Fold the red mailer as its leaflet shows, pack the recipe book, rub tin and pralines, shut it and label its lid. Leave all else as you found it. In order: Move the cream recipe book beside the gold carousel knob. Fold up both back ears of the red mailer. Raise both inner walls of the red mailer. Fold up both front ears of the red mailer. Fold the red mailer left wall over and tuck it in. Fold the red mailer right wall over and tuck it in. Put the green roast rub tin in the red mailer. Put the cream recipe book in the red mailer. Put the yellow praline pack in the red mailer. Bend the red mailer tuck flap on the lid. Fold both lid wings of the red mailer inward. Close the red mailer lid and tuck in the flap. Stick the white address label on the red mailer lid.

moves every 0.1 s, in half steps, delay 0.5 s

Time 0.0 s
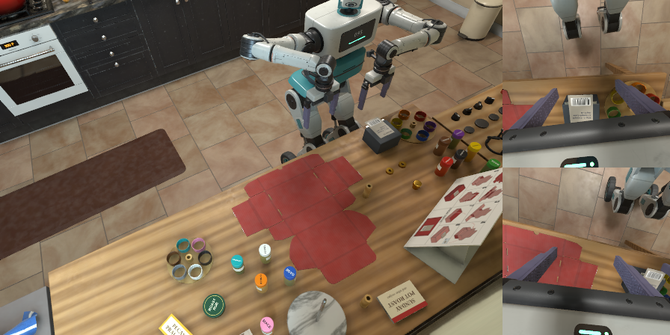C553 R556748494500600500584500554128e489678528 L621759530500600500584500554128e683702572

hold
B500500498
B500500494
B500500489
B500500483
B500500478
B500500472
B500500467
R498500501 L498500500 B500500461
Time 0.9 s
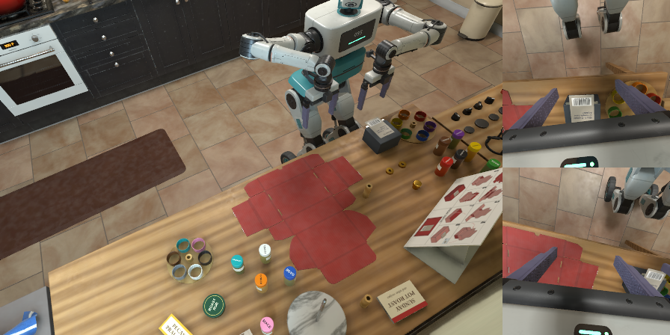C553 R555748494500600500585500553128e488678529 L620759530500600500585500553128e683702571

B500500456
B500500452
B500500448
B500500443
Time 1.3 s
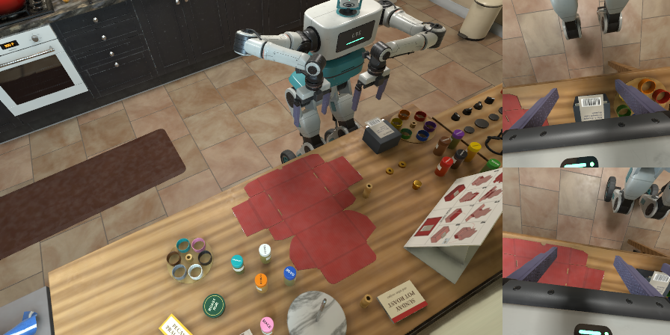C553 R545748497500600500588500547128e483678535 L614759528500600500589500547128e679702565

B500500439
B500500435
B500500432
B500500429
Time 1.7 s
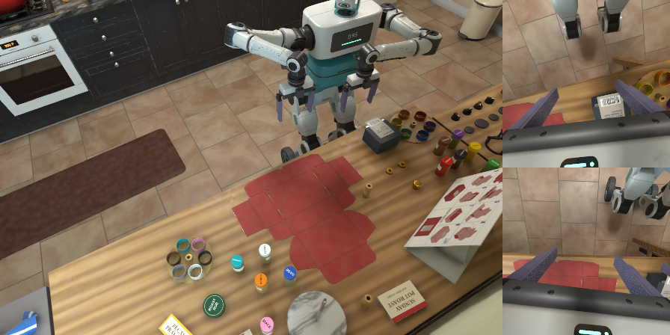C553 R529748504500600500594500534128e473678550 L601759525500600500594500534128e671702553

B500500426
R498500501 B500500423
B500500421
B500500420
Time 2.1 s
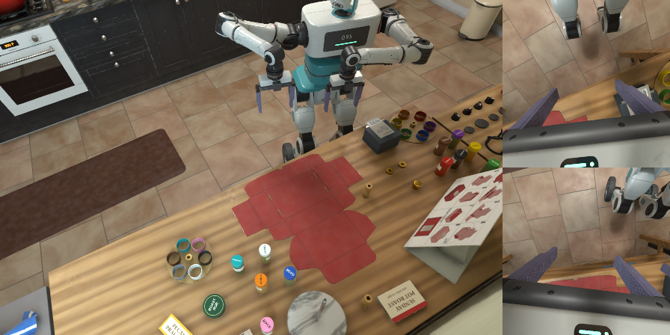C553 R508748518500600500599500515128e462678573 L583759524500600500599500515128e658702539

B500500418
B500500417
L498500501 B500500416
B500500416
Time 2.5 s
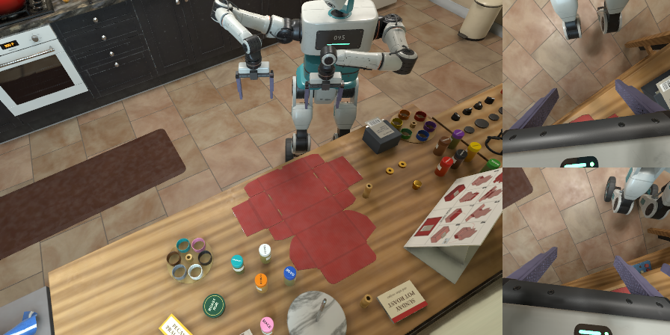C553 R487748539500600500600500492128e455679603 L561759528500600500600500492128e638702525

L500500500 B500500416
B500500417
B500500417
B500500418
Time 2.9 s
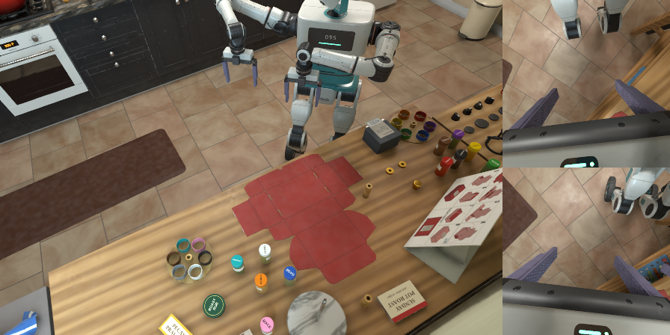C553 R470748566500600500594500467128e456679636 L539759537500600500594500467128e613702515

B500500420
B500500423
B500500425
B500500427
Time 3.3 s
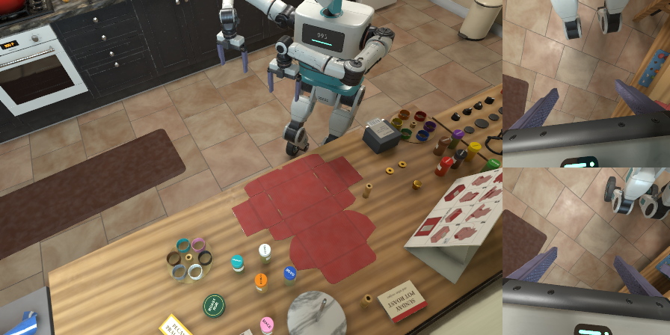C553 R461748598500600500583500444128e465679670 L520759552500600500583500444128e586702511

B500500430
R500500498 B500500433
B500500437
B500500441
